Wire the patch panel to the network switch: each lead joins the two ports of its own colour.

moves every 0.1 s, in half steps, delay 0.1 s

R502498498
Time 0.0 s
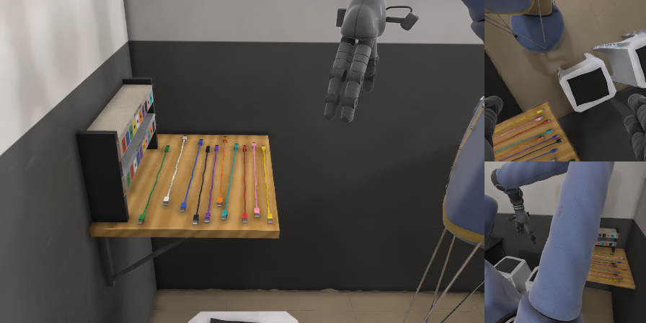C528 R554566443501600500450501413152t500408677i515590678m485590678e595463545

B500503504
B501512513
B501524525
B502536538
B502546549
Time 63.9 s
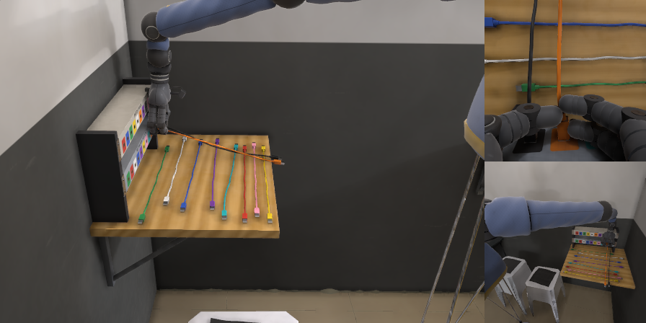C528 R429650586495600495492495400000t500485659i515502659m485513661e532527556

R493494493506494503500
R487494494501496506500
R477496493499498510500
R471496491499498510500
R471496491499502508500e477508479
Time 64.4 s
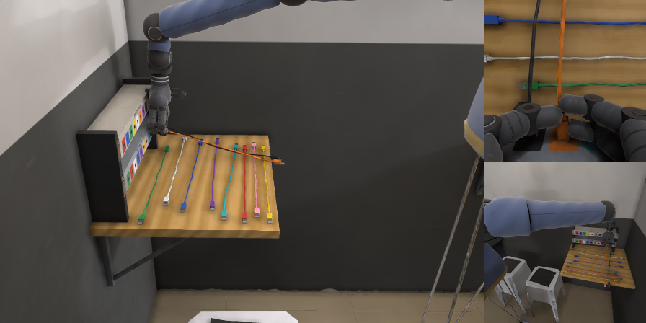C528 R429650586491600500493500400000t500485659i515503660m485513661e536526559

R472496489499506504500
R482494488498508498500
R491494489497506494500
R497492490497498494500
R501492492500490496500
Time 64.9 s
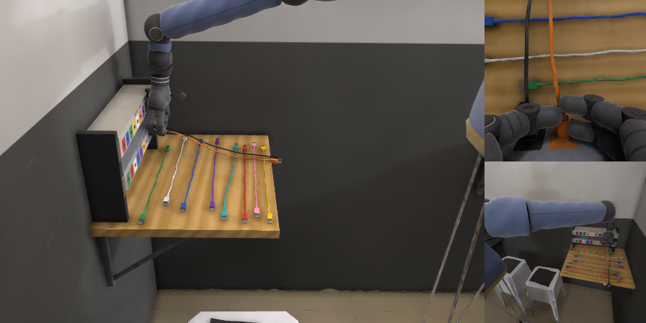C528 R428651586492600500487499401000t500485659i515502659m485513661e534526558

R505492493500490496500
R505490493500494496500
R505490491
hold
hold
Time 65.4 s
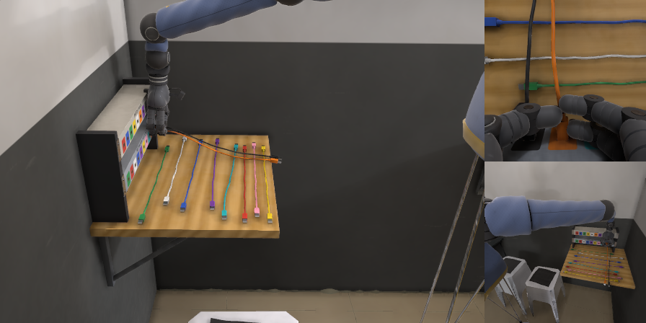C528 R428650586495600500491500400000t500485659i515502660m485512660e533525557

R501492492t500521486
R499492492500498500500
Rt500514490i500493494m500490493
R499492494500498500500t500501497i500508498m500501497
Rt500492500i500518500m500508499
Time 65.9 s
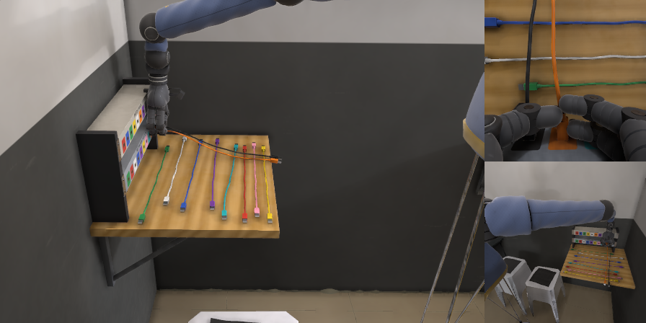C528 R428650586495600500492499400000t500485659i515503659m485513660e532525556

Rt500491501i500519501m500509500
Rt500491501m500509501
Rt500494500i500506501m500504501
Rt500496499i500501500
Rt500498499
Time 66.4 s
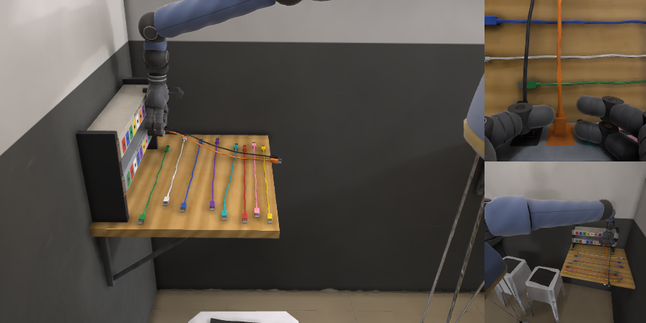C528 R428650585495600500492499400024t500476659i515522660m485522660e532525556

R504498498
hold
hold
R512478497500498500500t500497501i500502500m500502500
R524458495500494500500
R547442486500482496500t500500501
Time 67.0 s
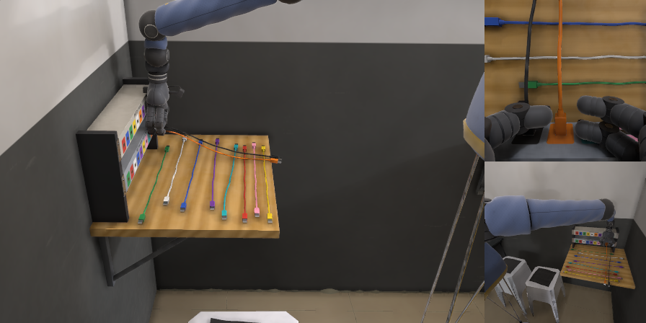C528 R430646585495600500494500400028t500473658i515523660m485523660e535522560

R569440471499466494500
R580456446501450492500t500502500
R581480422501442492500
R571500403500442496500e534484528
R564512395500446496500
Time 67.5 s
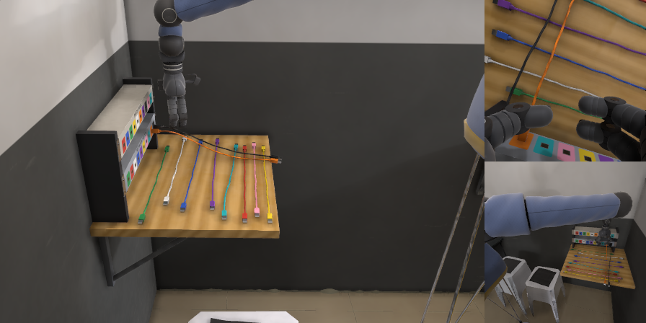C528 R449638570499600501537501407027t500475659i515524660m485524660e551512573

R559516390500450498500
R559518388498450498500
R559516392498450498500
R559516392498452498500e498502500
R559520390498454498500
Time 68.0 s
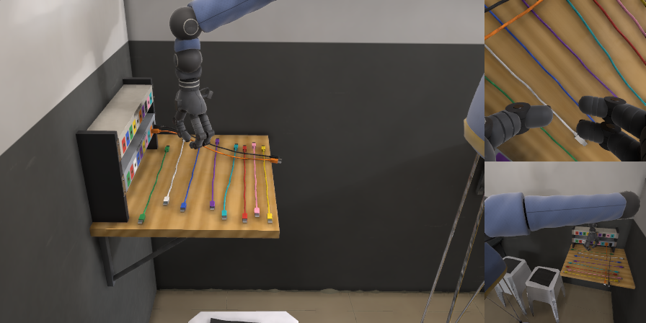C528 R464643542499600501574501433027t500475659i515524660m485524660e557512577

R559520392498456500500
R560526396498462500500
R562532398498468502500e493518495
R563540404499476504500e493518495
R562546412499484506500
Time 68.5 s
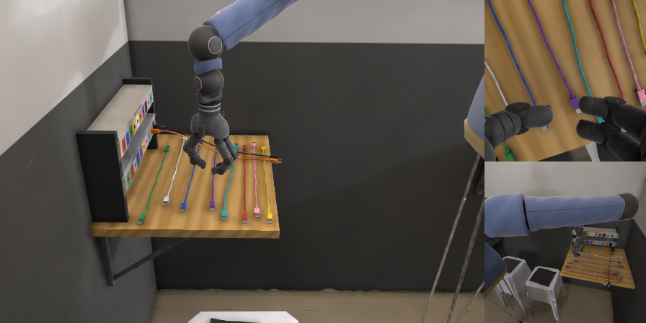C528 R480651515497600501592503460027t500475659i515524660m485524660e555515576

R552554429499490504500
R538556449498494502500
R523552471498496502500
R511542489
R503524496
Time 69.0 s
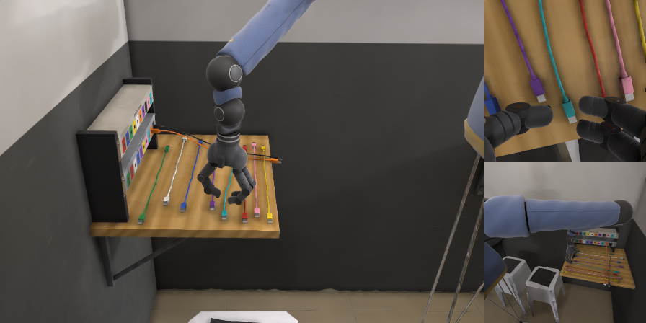C528 R488666503494600500594505466027t500475659i515524660m485524660e553523573

hold
R502496498
hold
hold
hold
R495500478495488505500
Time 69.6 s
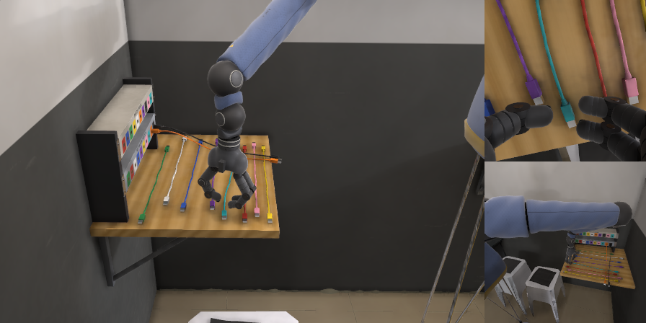C528 R488667503494600500594505466027t500475659i515524660m485524660e553523573

R487502457487474510500e509506505
R484502448483466512500e509504505
R483502444481464512500
R483504442479464511500
R483508446479466509500
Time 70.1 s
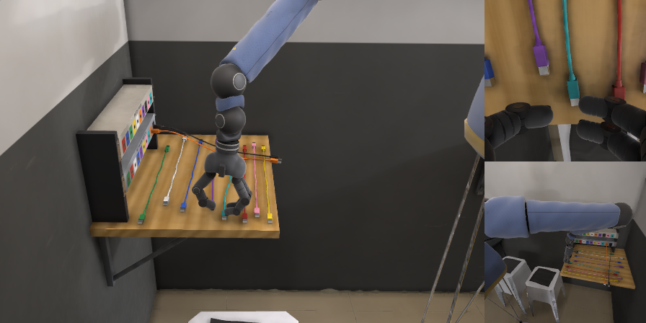C528 R484668491488598485599510489027t500475659i515524660m485524660e554525574

R487516459485474506500
R493524479491486505500
R498522500496494502500
R502514520
R502504532
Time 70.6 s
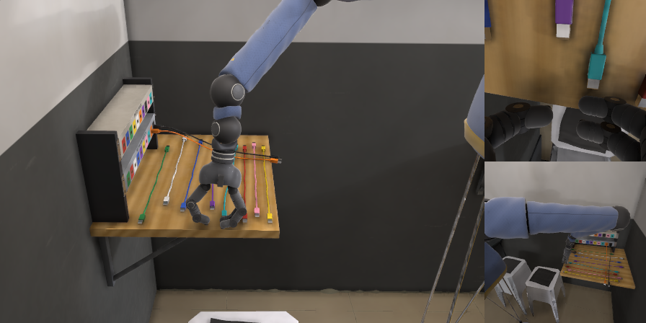C528 R481673485488596474599514505027t500475659i515524660m485524660e554528573

R503500538
R501498538e516490512
R498498534
R499498522
R503496506
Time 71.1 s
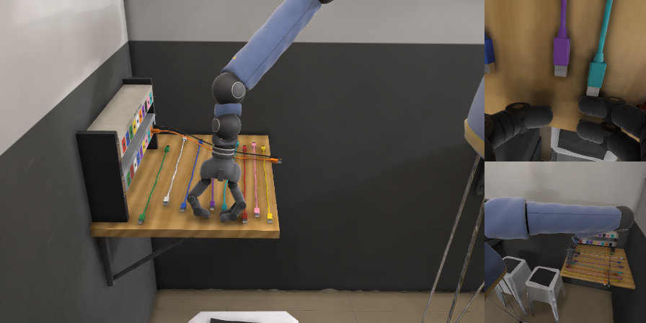C528 R481674495488596474599514504027t500475659i515524660m485524660e558527576

R503486494
R503476490
R501470490
R503470496500502500500
R509478511504510500500
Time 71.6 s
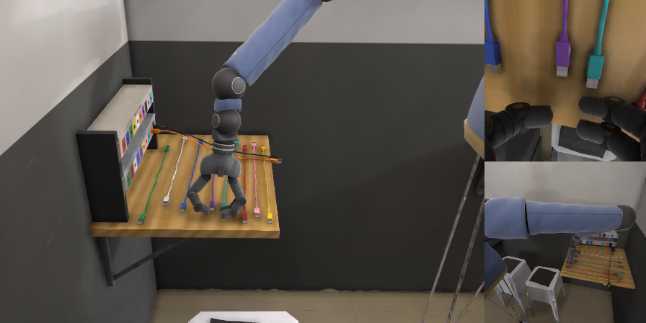C528 R481670494488596474599514504027t500475659i515524660m485524660e559525577

R514488529510518497500
R517494540512524497500
R517494542512526497500
R519496542511526495500
R517494542513526494500e500494500
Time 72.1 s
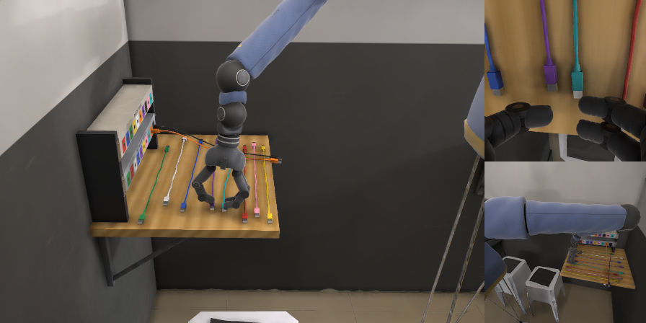C528 R484668503486598483599512489027t500475659i515524660m485524660e563523579

R517494540513524494500e498490500
R517494536511522495500
R511496523507514495500
hold
hold
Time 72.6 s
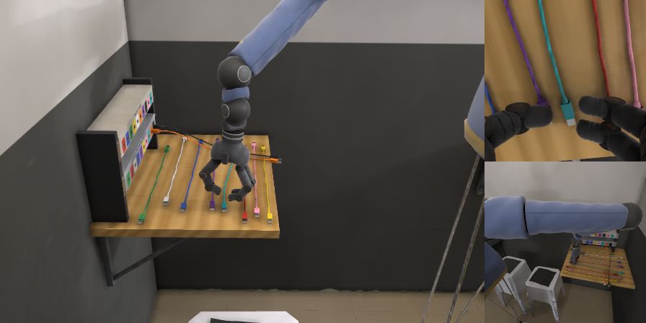C528 R488667513489599495595509470027t500475659i515524660m485524660e563522580

hold
R502508498
R502518498
R502524498
R501522496
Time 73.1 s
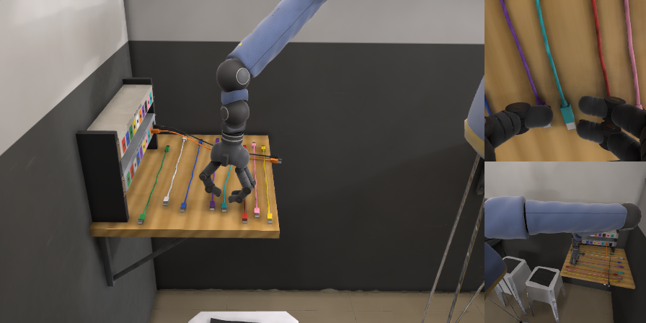C528 R488670513489599495595509470027t500475659i515524660m485524660e562523579

R501522496
R502520498
R502510500
Rt500503501i500496500m500496500
R502502498i500495500m500495500
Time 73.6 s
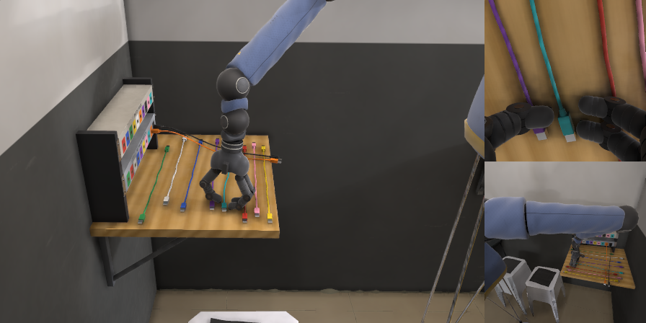C528 R488675513489599495595509470025t500476657i515524660m485524660e561526578

Rt500503501m500495500
Rt500503501i500495500m500495500
Ri500496501m500495500
Rt500503500i500496501m500495500
Rt500504500i500496501m500495500
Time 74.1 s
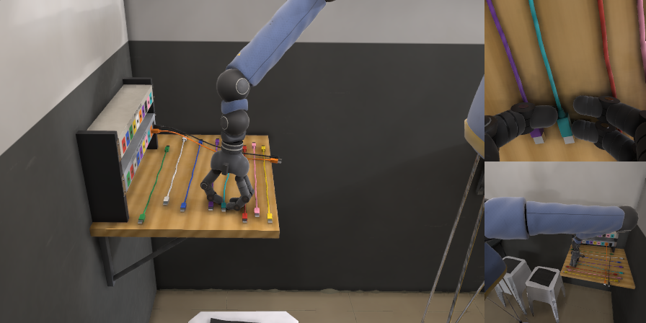C528 R488675513489599495595509470014t500480659i515517660m485517660e561526578

Rt500499500i500495500m500499500
Ri500495500
Ri500495500
Ri500495500
Rt500502499i500500499m500498499
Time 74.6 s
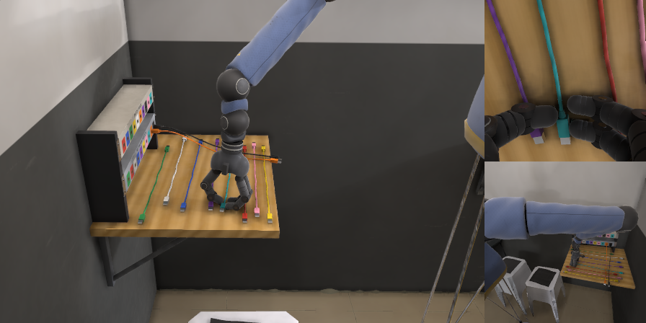C528 R488675513489599495595509470010t500480659i515510660m485515661e561526578

Rt500506498i500499499m500496498
Rt500508497i500497498m500494497
Rt500504498i500498499m500496498
Rt500502499i500499500m500496499
Rt500502499
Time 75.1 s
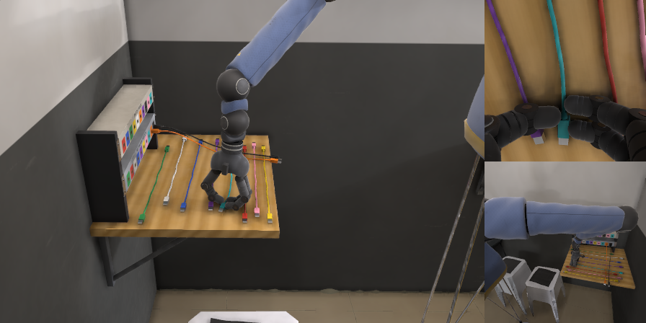C528 R488675513489599495595509470005t500483658i515508659m485514660e561526578

Rt500503499i500499500
hold
R502494498i500498499m500495498
R502478498t500504498
R502458498
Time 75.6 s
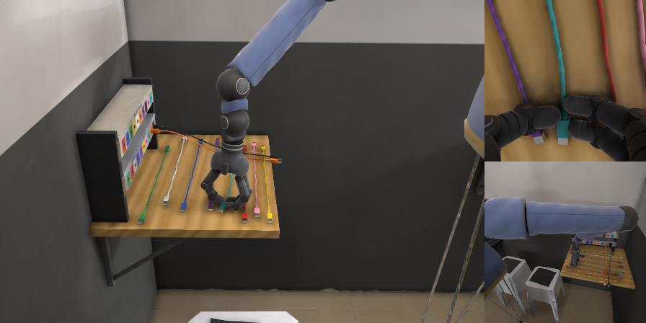C528 R488674513489599495595509470005t500483658i515508659m485514660e561525578

R502436500
R502422498i500498499e518468514
R500408500t500505498m500495498e518458514
R498396500i500497499m500494498e522458515
R493382505500502500500t500506497m500493497e526454517
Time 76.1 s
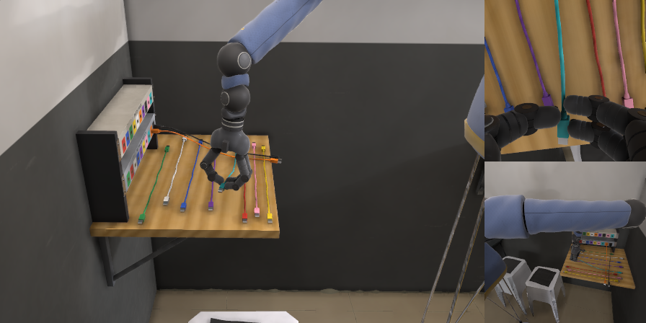C528 R488653513489599495595509470004t500484658i515507659m485514661e567516583

R490372513500506500500t500507497i500496498
R487364522499512504500m500492497
R481358526497516508500
R476356533494520515500i500496498e563466524
R468354538492524517500e567468524
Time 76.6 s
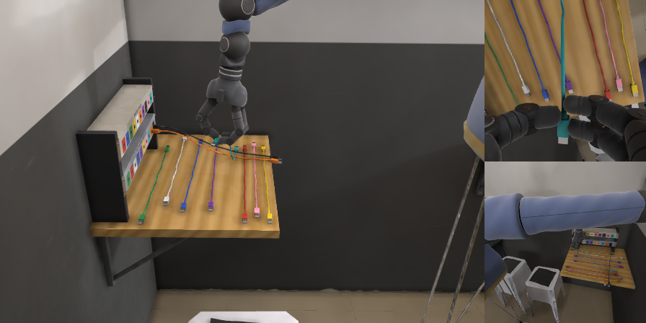C528 R483617520481598494590515459004t500484659i515507659m485514661e581505589

R467358542490528519500e571476523
R467366546488532518500e567486520
R468378550486534514500e559492517
R473394556483536510500e550492512
R481418559483540506500
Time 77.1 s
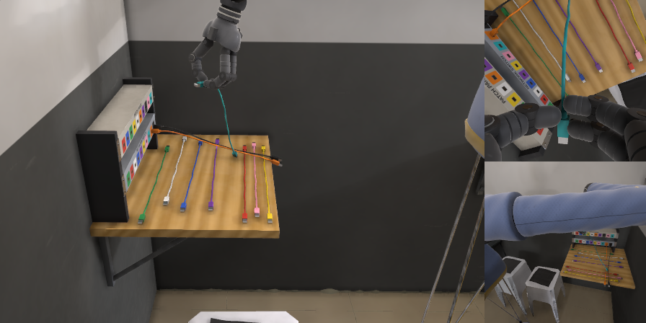C528 R474584533465593490572520433004t500484659i515507660m485514661e597500594

R489438560480544502500
R497454557480546500500
R505460554482546498500
R520466546481546496500
R533466536481548496500
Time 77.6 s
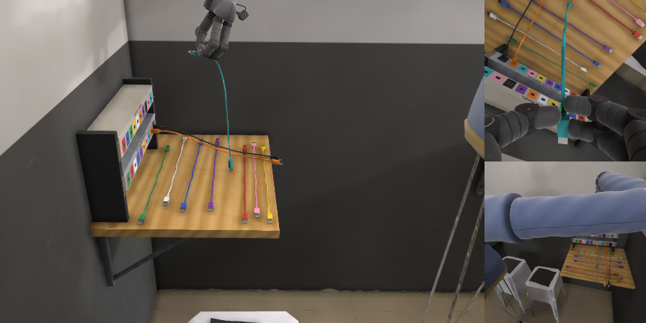C528 R473572549461591489537504407004t500484659i515507660m485514661e607501596

R551466522483548496500
R563464508483546496500
R576466497483542496500
R583466488483540496500
R589474487483538494500
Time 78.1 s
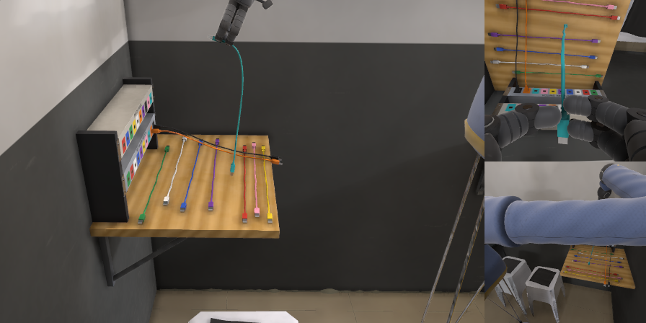C528 R490564551460591490496488401004t500484659i515507660m485514661e623505598

R594482493485536494500
R591494503485530496500
R584506514487526496500
R572518527489522495500
R554528534492518497500e574510493
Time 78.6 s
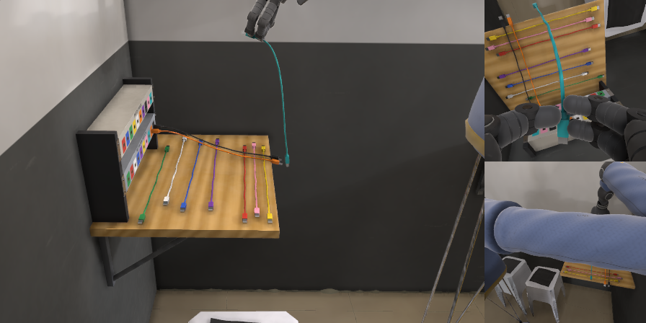C528 R513564554460591491469477408004t500484659i515507660m485514661e644511597

R526534535496512497500e554494493
R502538530e522482499
R468544522502498498500
R444548517504494498500
R419550512506492497500
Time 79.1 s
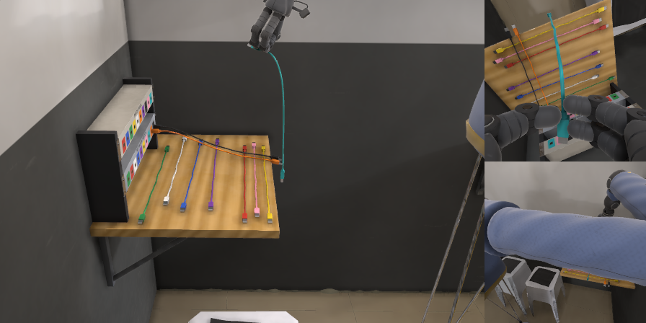C528 R509575562462592490465476409004t500484659i515507660m485514661e644508597

R404558508508490497500
R388562504507486495500
R376564505509486493500
R368564508511484493500e345500487
R368564512511484493500
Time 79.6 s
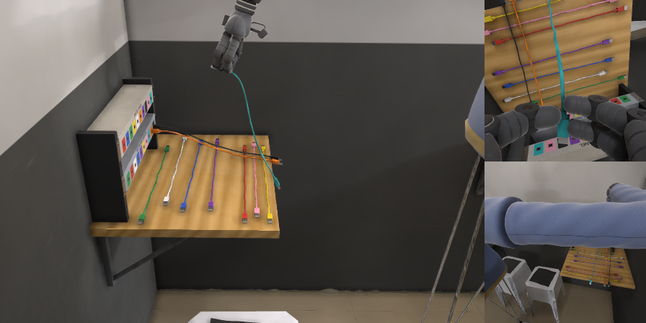C528 R479593565470595492475484404004t500484659i515507660m485514661e610507596

R373566516511484491500e347504466
R381570519511484489500e344506457
R390572524511484489500e349506448
R402580524510484487500e349514438
R418586524510484487500e361524432
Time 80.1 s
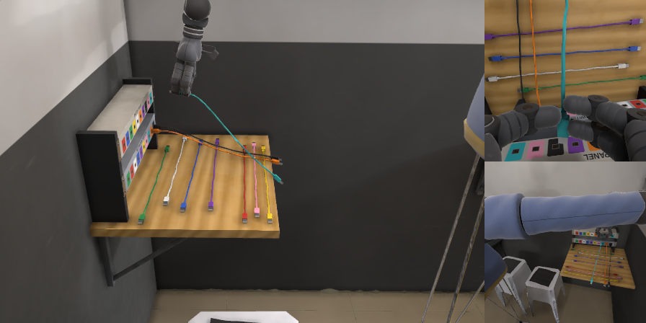C528 R448614571482598495489493401004t500484659i515507660m485513661e570508584

R432592520508482487500e370532425
R448588518507484489500
R462580517507486493500
R479570513506486497500
R491554509504488500500
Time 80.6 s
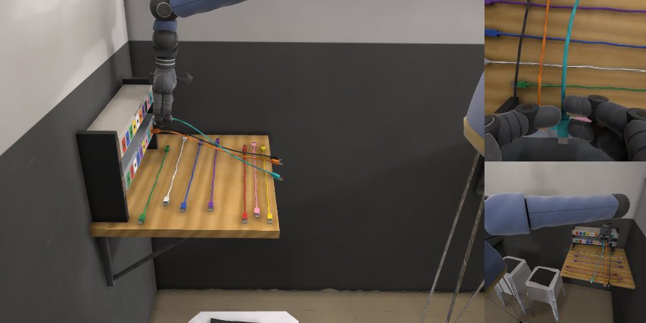C528 R434638577493600497503497400004t500484659i515507660m485513661e545517568

R499542504502490502500
R500538498502492502500
R500530496502494502500
R499520494
R501508496500498500500
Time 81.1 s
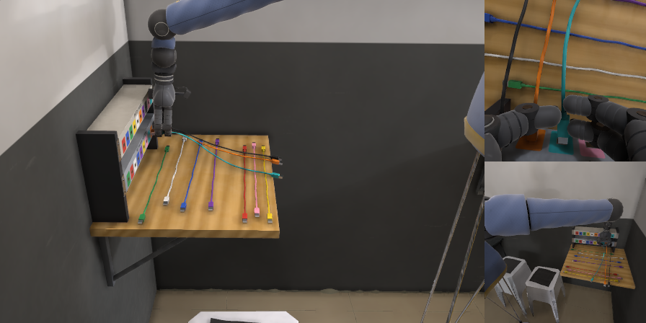C528 R433648577493600498510498400004t500484659i515507660m485513661e542522565

hold
hold
hold
R504496498
R504496498
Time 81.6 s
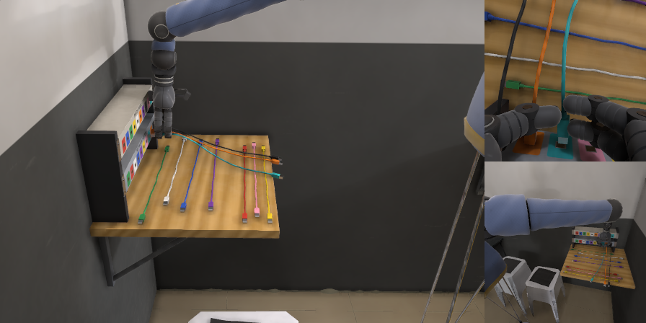C528 R433649577493600497510498401004t500484659i515507660m485513661e542522565

hold
R504494498
hold
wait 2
R500498496509500505500
R496500497517500508500
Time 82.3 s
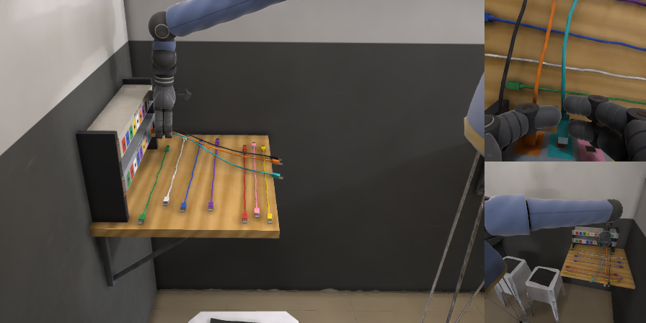C528 R434649577492600498510499401004t500484659i515507660m485513661e543522566

R494500497513500506500
R494498497
R496498499500502500500
R498498500500504500500
R498496496500510500500
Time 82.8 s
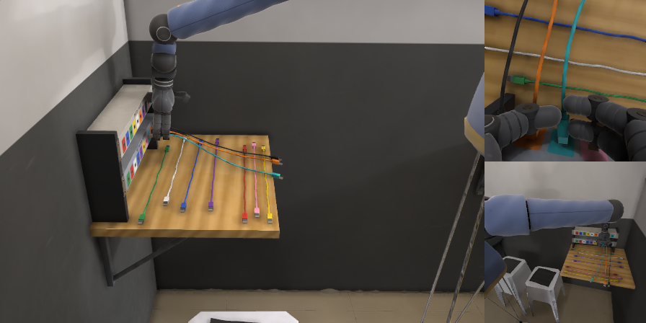C528 R431650577489599505509506401004t500484659i515507660m485513661e543523566

R497494490500516502500
R495494489502516502500
R497496490502514500500t500506497i500497499m500493497
R497496492
Rt500507496i500496498m500492496
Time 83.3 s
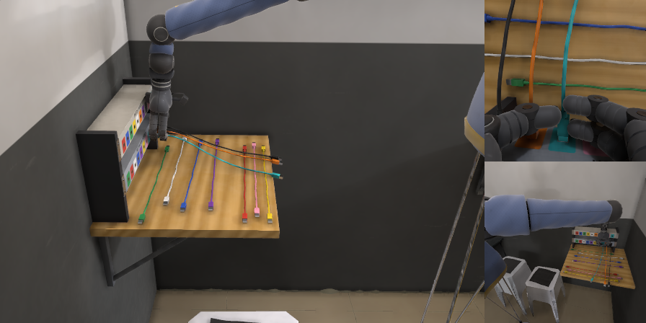C528 R430650576490599507497507400004t500484659i515507660m485513661e541524564

Rt500508496
hold
Rt500510495i500494497m500490495
R496496497t500515491i500490494m500486492
R490496497500498502500t500520487i500486491m500482489
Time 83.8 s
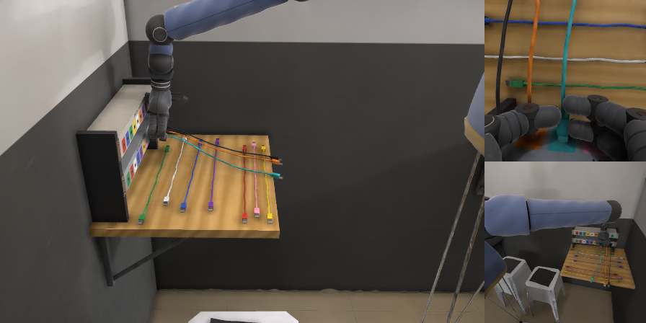C528 R430650576490599507496507400003t500484659i515506659m485513661e541524564

R485496496500498504500
R483496496499498506500
R477498497499498508500m500481489
R475498497501498508500t500520487
R479496494501504506500
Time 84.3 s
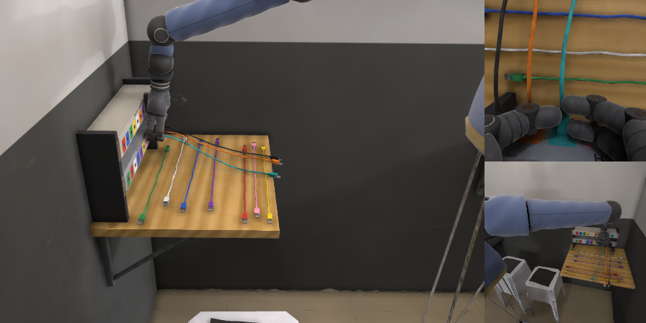C528 R428650576485599507497507400002t500485659i515505659m485514661e542524565

R479496493500508502500
R485494494
R493494495500500496500
R499494494499498494500
R503494494499500494500
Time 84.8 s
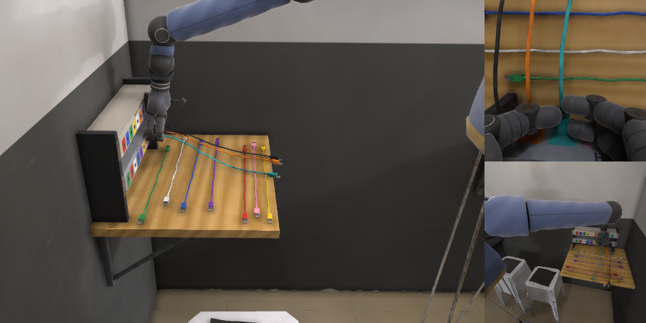C528 R428650576486599508494507400002t500484659i515505659m485514661e542525565

R505492493499500494500
R507492493
R505494493500498496500
hold
R505494493
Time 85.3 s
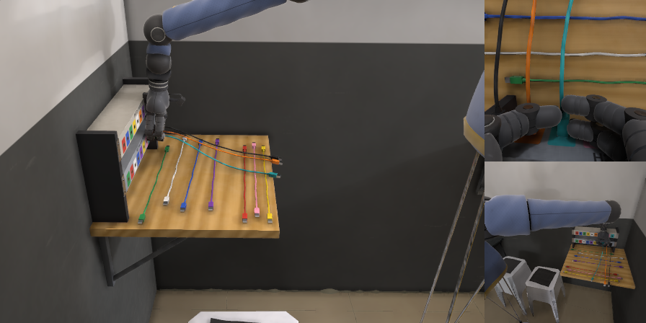C528 R428650576489599507495507400002t500484659i515505659m485513661e540524563

hold
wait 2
R501496496
R500496496i500487491m500481489
Rt500514490i500494494m500487492
R500496496t500502497i500507498m500499496
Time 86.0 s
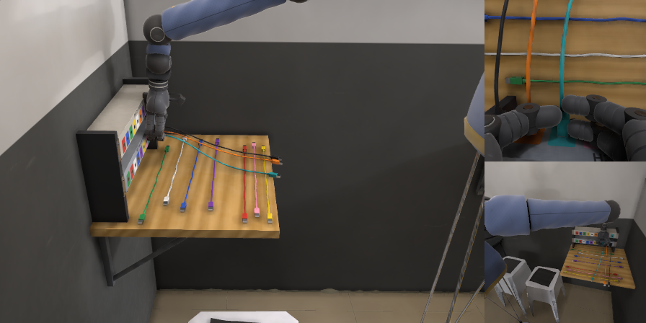C528 R428650576489599507495507400002t500484659i515505659m485513661e540524563

R500496496t500493501i500515501m500508499
Rt500491501i500516501m500509499
Rt500491501m500509500
Rt500496499i500505500m500504500
Rt500500499i500501500m500501500
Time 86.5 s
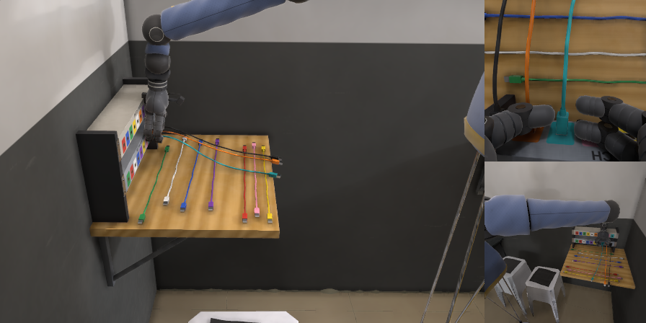C528 R428649575489599507495507400024t500475659i515522660m485523660e539524563

Rm500499500
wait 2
R512476497500498500500
R524454495500492500500
R545440492498468498500
R567438490498442496500e554456546
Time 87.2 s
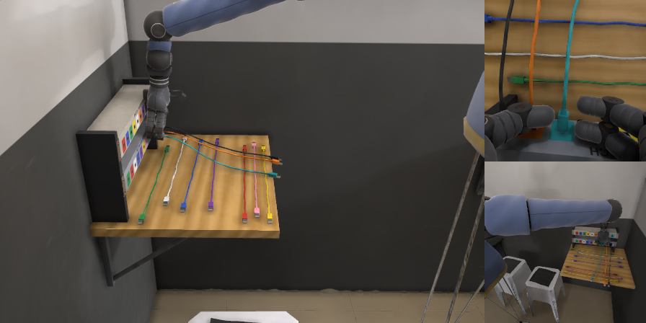C528 R431644575489599507500507400023t500477659i515522660m485522660e546520569

R581448488497422494500e558456545
R583458484499410492500
R582464482499406492500
R582466480499406492500
R584468482501406492500
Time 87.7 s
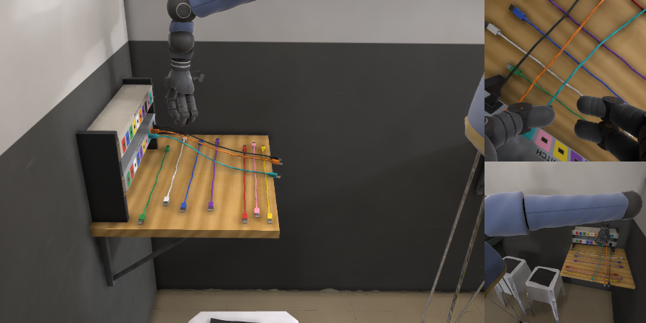C528 R450633572491600500563505422023t500477659i515522660m485522660e560510579

R586472481503404492500e541476523
R590480481503404494500e547478522
R592486479501406496500
R598500478501406496500
R602516479502406498500
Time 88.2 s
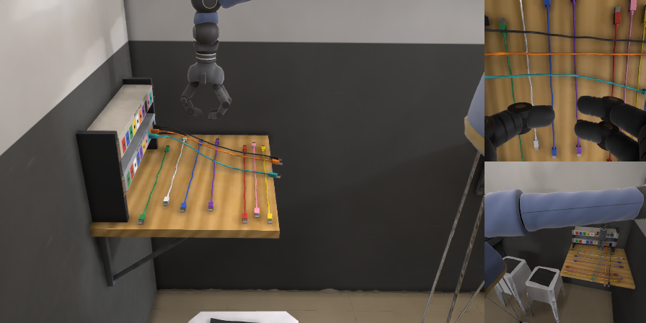C528 R475628567497600498600503507023t500477659i515522660m485522660e580504589

R604534479500410500500
R606552477498414500500
R602568477496422500500
R596576480494432503500
R593578483494438503500e548510512
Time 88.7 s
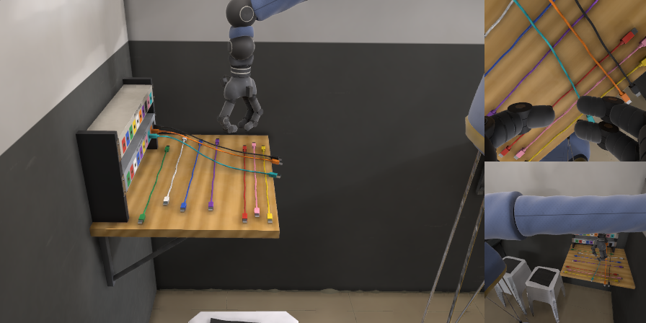C528 R502641561498600496565504576023t500477659i515522660m485522660e599509594

R589578483494442501500e537508508
R570574483494452501500
R553570487496466500500
R529560492498482500500
R514548496
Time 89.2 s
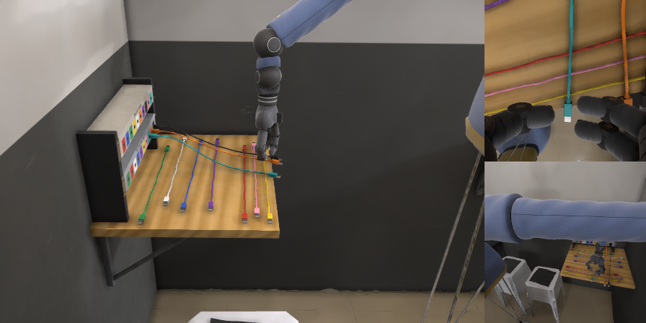C528 R521662558500600491527508596023t500477659i515522660m485522660e602512595

R504526500500498500500
hold
hold
hold
hold
